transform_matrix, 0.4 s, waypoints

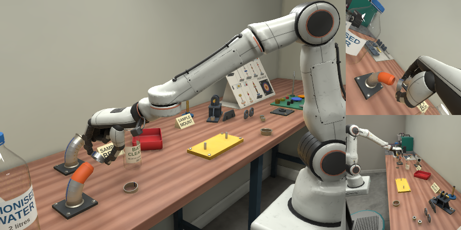R 601 371 134, 40 7 -91, 84 38 40, 24, tips 21 35 176, 21 98 178, 9 64 89, -14 61 80, -31 59 72. Base. Camera -172 864 525, 65 -70 -29, -74 -67 -4
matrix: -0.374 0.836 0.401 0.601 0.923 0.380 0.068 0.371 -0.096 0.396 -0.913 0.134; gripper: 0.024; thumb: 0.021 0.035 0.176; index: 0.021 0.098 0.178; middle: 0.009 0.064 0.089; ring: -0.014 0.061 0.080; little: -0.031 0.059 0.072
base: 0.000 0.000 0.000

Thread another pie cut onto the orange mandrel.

matrix: -0.288 0.869 0.403 0.602 0.957 0.274 0.093 0.388 -0.030 0.412 -0.911 0.127; gripper: 0.009; thumb: 0.022 0.048 0.174; index: 0.023 0.085 0.175; ring: -0.014 0.062 0.079; little: -0.030 0.059 0.072
